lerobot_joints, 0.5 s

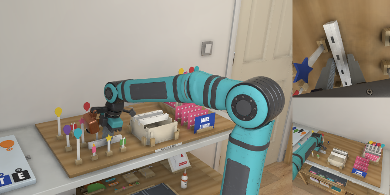R joints 10 -7 114 5 60 -80, 621 -81 40, 23 3 -97, -90 38 -20, 26. Base. Camera -136 785 654, 51 -78 -35, -83 -56 4
{"j1.pos": 9.9, "j2.pos": -6.6, "j3.pos": 113.6, "j4.pos": 4.7, "j5.pos": 60.0, "j6.pos": -79.8, "grip.pos": 24, "forward.pos": 0.0, "left.pos": 0.0, "turn_left.pos": 0.0}

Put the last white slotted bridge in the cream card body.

{"j1.pos": 9.8, "j2.pos": -6.6, "j3.pos": 113.6, "j4.pos": 4.7, "j5.pos": 60.1, "j6.pos": -79.8, "grip.pos": 11, "forward.pos": 0.1, "left.pos": 0.1, "turn_left.pos": 0.0}
